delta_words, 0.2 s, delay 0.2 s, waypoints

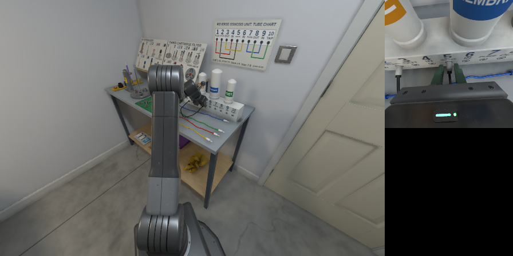R 79 459 843, 41 77 49, 77 0 -64, 25. Camera 512, 0 62 78, 100 0 0

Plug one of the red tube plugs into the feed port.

R left 9 up 14 near 7 tipnear 1
